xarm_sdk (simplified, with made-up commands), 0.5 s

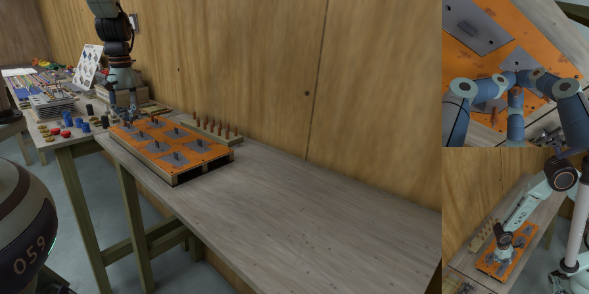R 80 472 48, 1 1 -100, -77 63 0, 2, tips 0 -7 145, 7 4 145, -10 6 146. Base. Camera 343 -292 289, 2 91 -42, 100 -3 -2
arm.set_servo_cartesian([79.9, 471.8, 48.0, 180.0, 0.6, -129.3])
arm.set_gripper_position(14)
arm.move_thumb(0.0, -6.9, 145.2)
arm.move_index(7.5, 4.1, 145.3)
arm.move_middle(-10.2, 6.3, 146.1)
base.move(0.0, 0.0, 0.0)

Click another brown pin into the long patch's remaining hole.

arm.set_servo_cartesian([77.8, 470.5, 41.4, 179.9, 0.3, -129.2])
arm.set_gripper_position(117)
arm.move_thumb(0.0, 12.0, 133.2)
arm.move_index(-18.5, -7.9, 125.3)
arm.move_middle(17.8, -11.7, 124.2)
